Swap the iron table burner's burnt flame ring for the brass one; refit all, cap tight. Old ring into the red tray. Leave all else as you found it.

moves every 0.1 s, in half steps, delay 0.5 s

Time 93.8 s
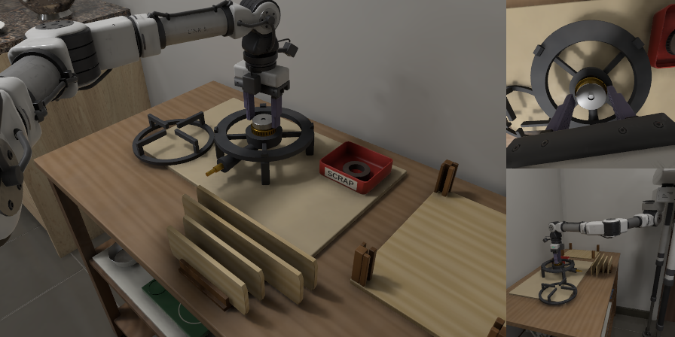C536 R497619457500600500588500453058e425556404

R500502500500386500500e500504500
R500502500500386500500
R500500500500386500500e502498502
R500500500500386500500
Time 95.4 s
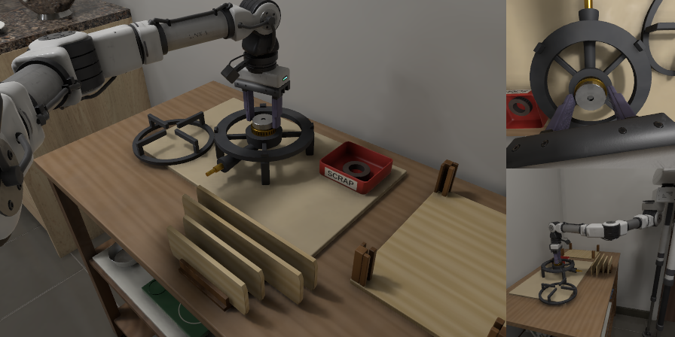C536 R497619457500600500407500537058e425560403

R500500500500424500460
R498498500500458500460
R500500500500486500500
R500500500500504502500
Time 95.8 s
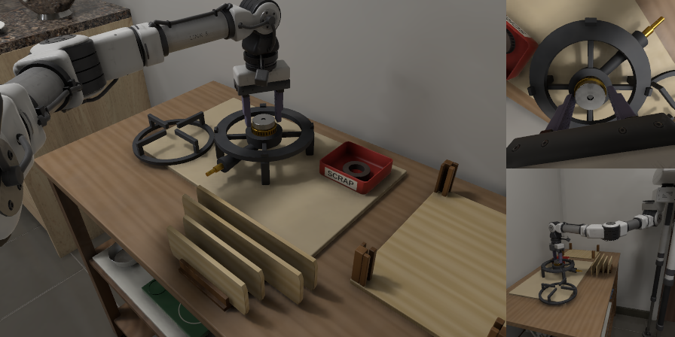C536 R497619457500600500409500458058e425563403

R500500500500524502460
R500500500500544500490
R500500500500572500490e496488501
R500502498500594500490
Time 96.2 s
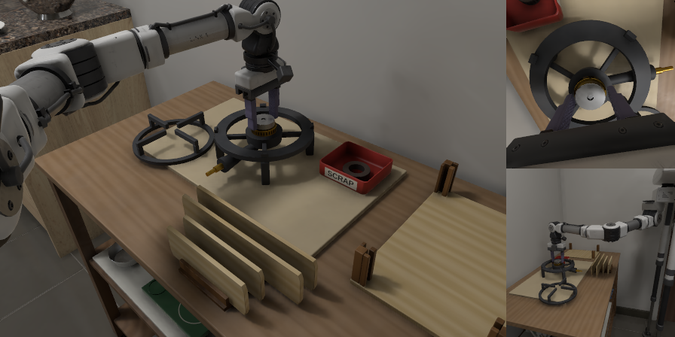C536 R497619457500600500431500427046e425563403

R500500498500604500500
R500500498500606500500e496490501
R500500498498606500500
R500500498498606500500
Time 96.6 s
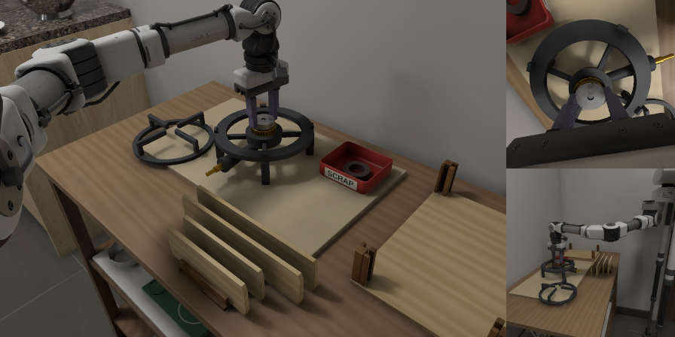C536 R497619457500600500412500452046e425562403

R500500498498606500500e500494500
R500500498498606500500
R498500498498606500500
R498500498498606500500e498492500
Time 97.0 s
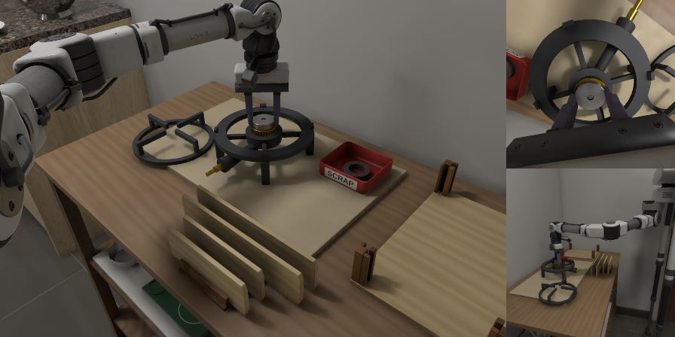C536 R497619457500600500403500524046e425560403

R498500498498606500500
R498500498498606500500
R498500500498606500500e502492502
R498500500498606500500
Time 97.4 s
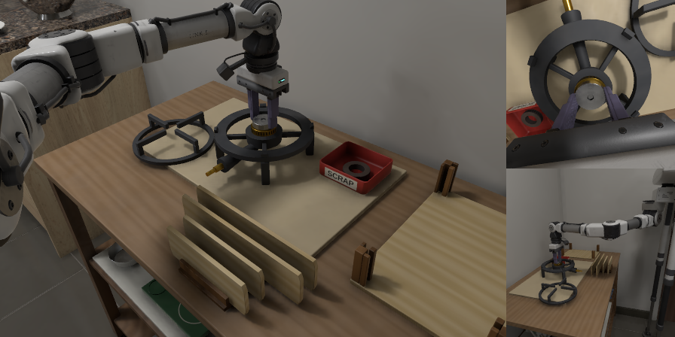C536 R497619457500600501447499585046e425560403

R498500500498606500500
R498500500498606502500e504494501
R498500500498608502500
R498500500498604502500
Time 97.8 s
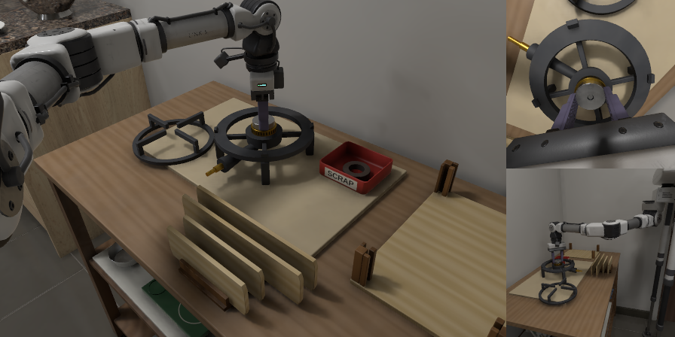C536 R497619457500600501520499598046e424558403

R498500500498588502500e502494500
R498500500498570502500
R498500500498552502500
R498500500498540502500
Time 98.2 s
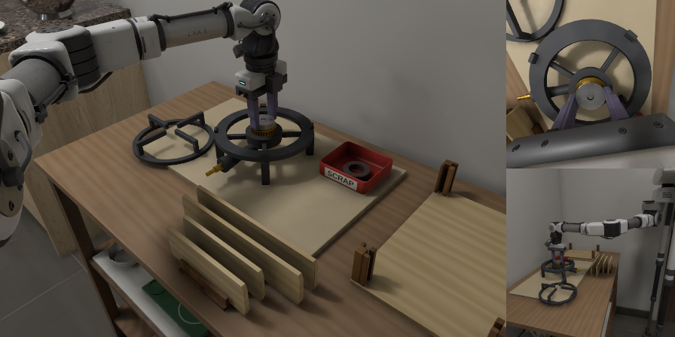C536 R497619457501600501582499557046e424558403

R498500500498530502500
R500500500500524502500
R500500500500516502500
hold
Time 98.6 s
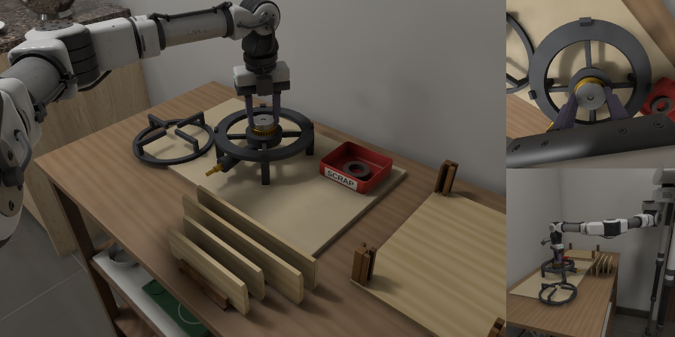C536 R497619457501600500600499508046e424557403

hold
R498500502500508502516
R498498502
hold
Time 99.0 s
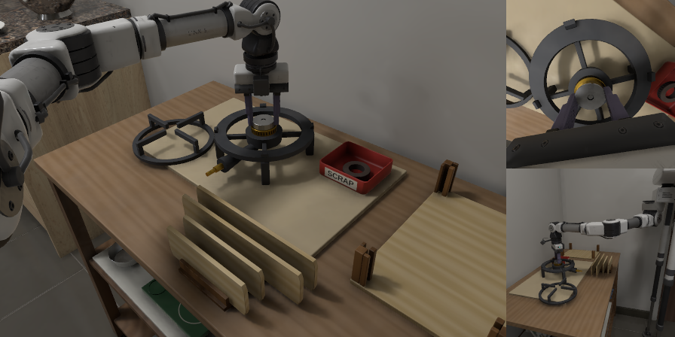C536 R497619457501600500600499495046e425557403

R500496500
R500494500
R500490500
R496472503e494480499
R489456504500500500478e492472501
R460462515500488500500e475478498
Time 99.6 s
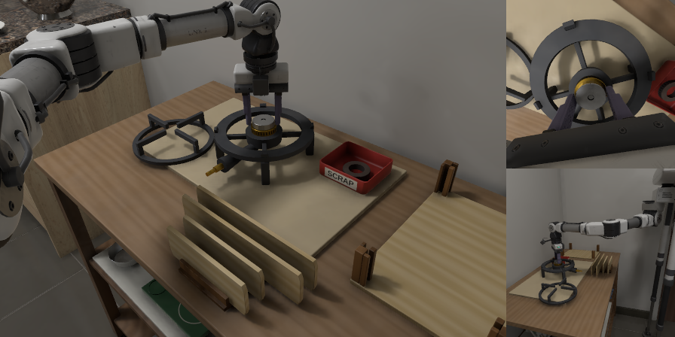C536 R497619457500600500600500493062e425557404

R432480527500476500500e456488494
R413496536500468500500
R407502537500464500500
R405502537500462500500
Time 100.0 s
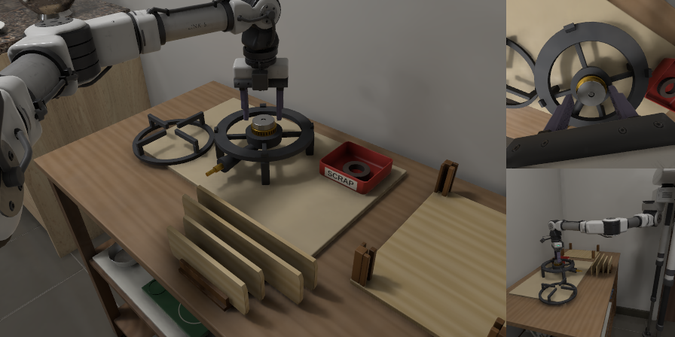C536 R496613458500600500600500492062e424554404

R405504537500462500500e457500489
R405504537500464500500e459496487
R405504537500464500500e466498490
R405504537500464500500e470504489
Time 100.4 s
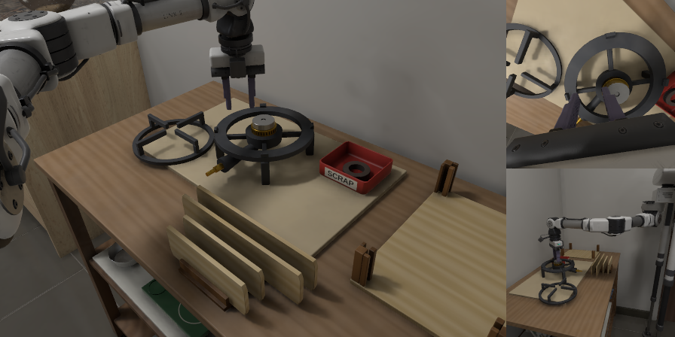C536 R477611465500600500599500516040e414553402

R405504537500464502500e476500492
R409506537500464502500
R415514534500466500500
R434530526500470500500
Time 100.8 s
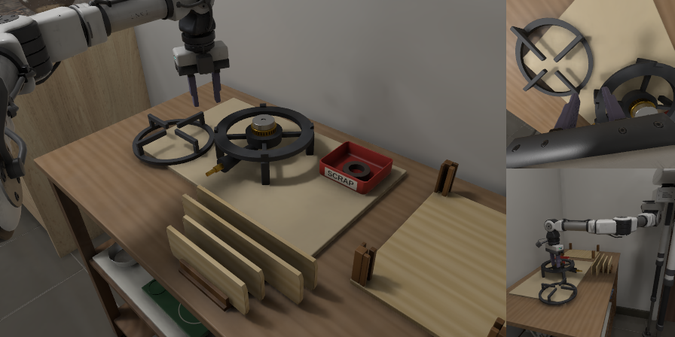C536 R460612472500600500592500538040e406553400

R455544518500476500500
R477546508500484502500
R491536504502492502500
R498520500
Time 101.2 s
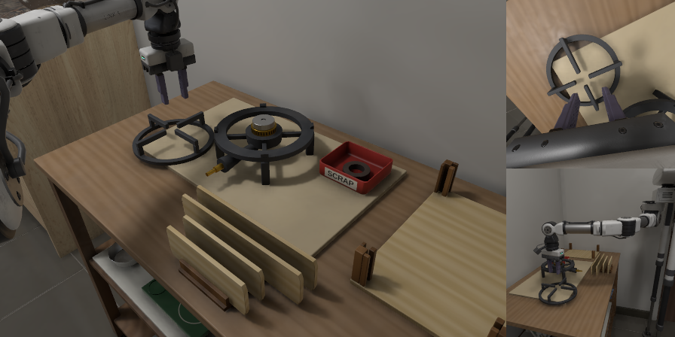C536 R441613479500600500579500561040e402554398

R500506500500500500500
hold
hold
R500516500
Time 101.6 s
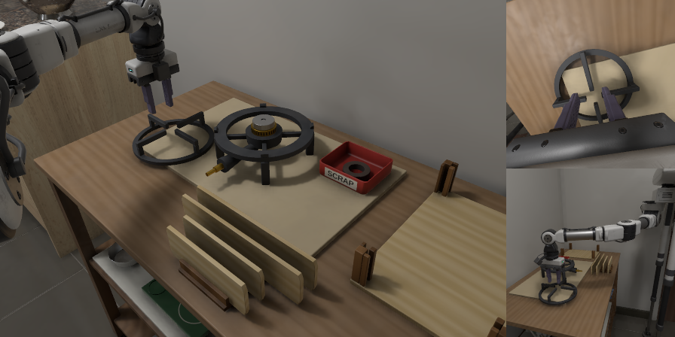C536 R434622482500600500571500570040e402558398

R500532500e504510499
R500542500e506516499
R500540500e506516499
R500534498
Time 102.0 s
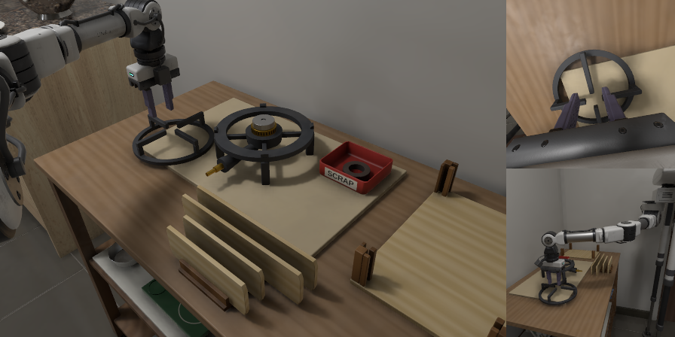C536 R434622482500600500571500570040e402559398

R502524500
hold
R500504500
hold
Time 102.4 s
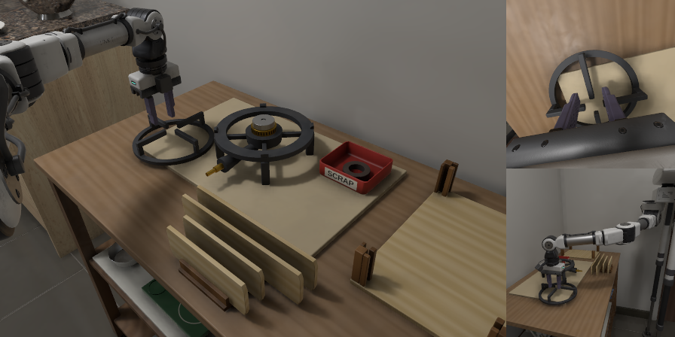C536 R434630482500600500571500570040e403562398

R500500500500500500460
R500500500
hold
hold
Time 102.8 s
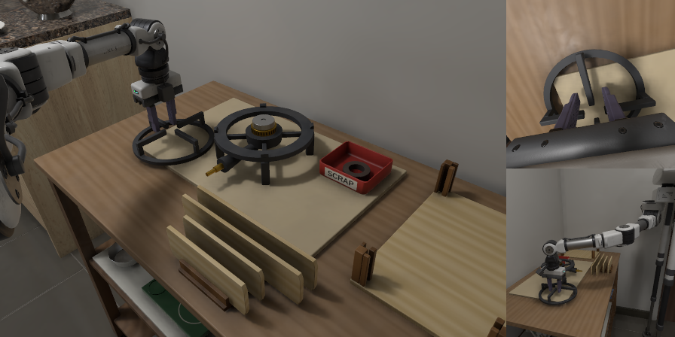C536 R434633482500600500571500570040e404563398

hold
hold
hold
hold
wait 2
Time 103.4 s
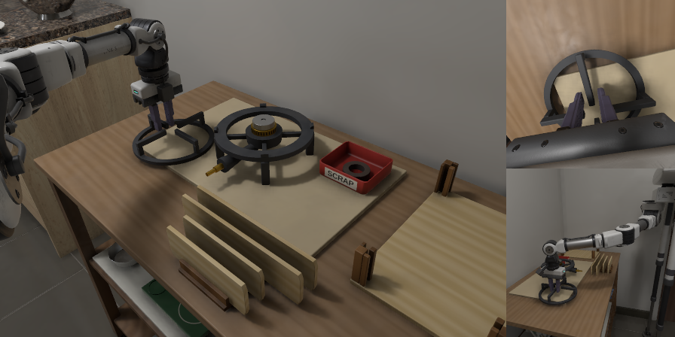C536 R434633482500600500571500570011e404563398

R500474500
R500444500
R500408502
R502386500e490444502
R513384496e494440503
R531396490e503448504
R563432478e511466506
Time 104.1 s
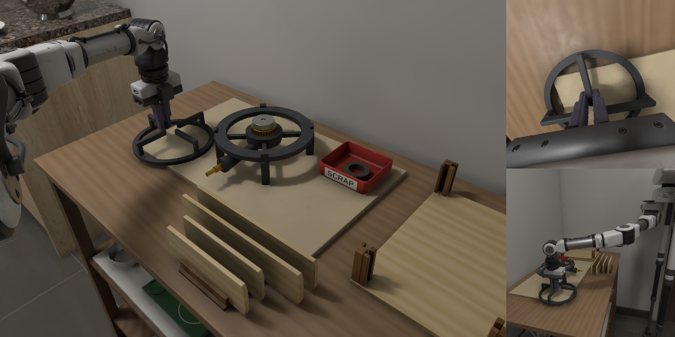C536 R434631482499600500571501570010e403562398

R592466469e518484507
R607490462e526498510
R609492464e535500512
R609494462e541500513
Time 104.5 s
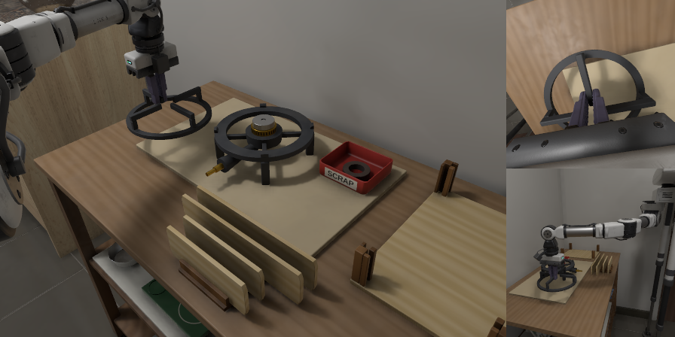C536 R436610481499600500571500570010e401551398

R609494462e545500510
R607494462500500498500e549500514
R601494464e549498512
R590496468e548500510
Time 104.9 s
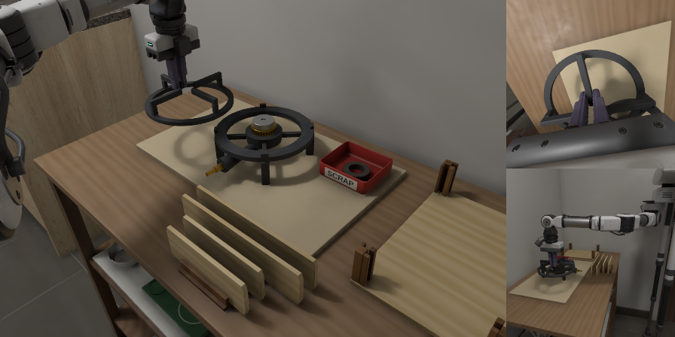C536 R455604475499600500571500571010e407549400

R573502475e544504508
R548512483e529510505
R525520489e517516503
R509512494e509508503
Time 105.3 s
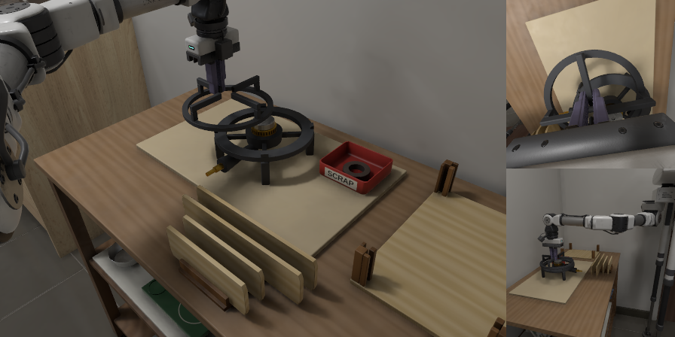C536 R477605468499600501571500571010e417549403

Re500498500
hold
R498492500498500498500
R500490500
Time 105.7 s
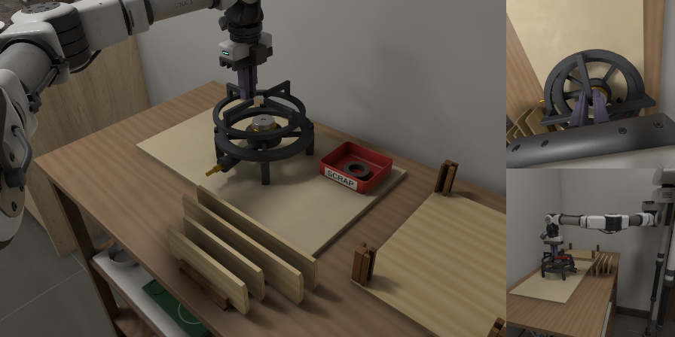C536 R491607463499600501571500571010e423552404

hold
hold
hold
R500512498497500496500
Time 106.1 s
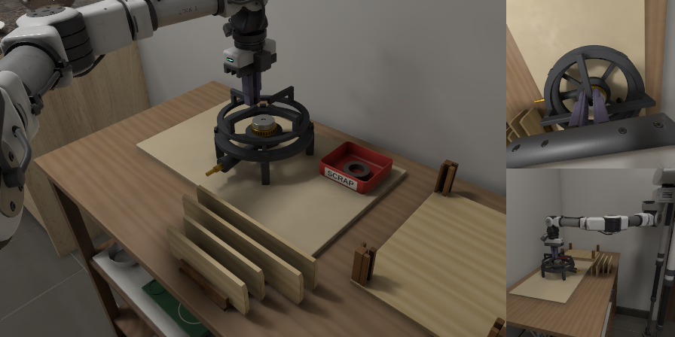C536 R491609463499600501571500571010e423552404

R502528498
R502532498
R502520498
R500506498
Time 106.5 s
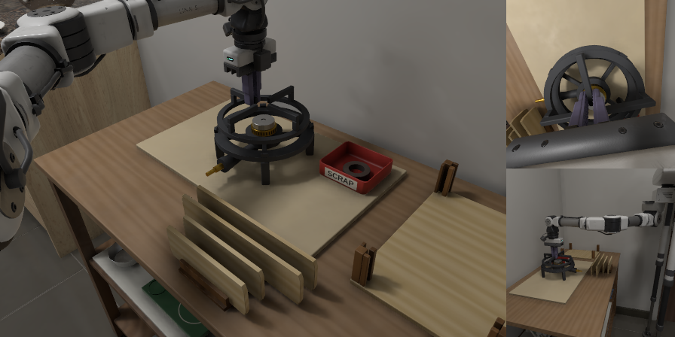C536 R491609463499600500571500571010e424552404

R500500498
hold
hold
R500504498500500500522
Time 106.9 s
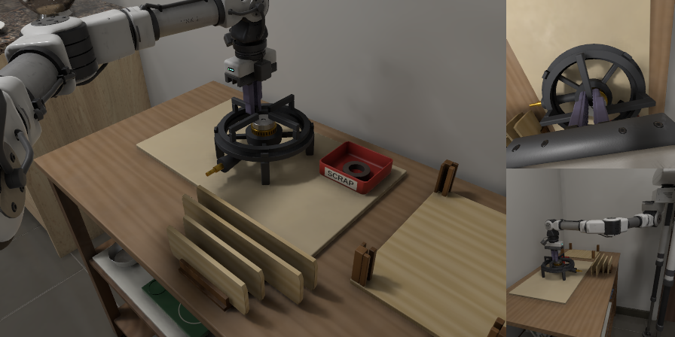C536 R492615463500600500571500571010e423555404

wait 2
R500500500
R500496500
R500490500
R500474500
R500452498500500500540e496468501
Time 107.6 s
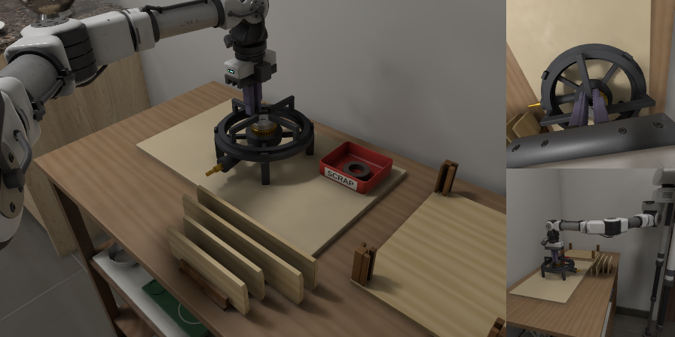C536 R492615462501600500571500571021e423556404

R496436489500500500540
R489428475500500500540
R482430456500500500540
R477436439500500500540
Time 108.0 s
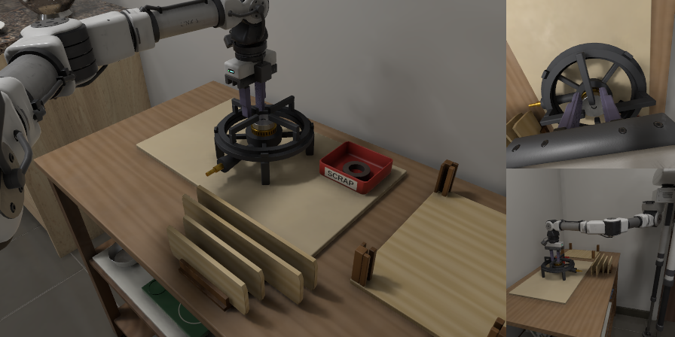C536 R492614462501600500571500571032e423555404

R471446430498500500540
R473456428498500500539e440476482
R477464437
R481470449
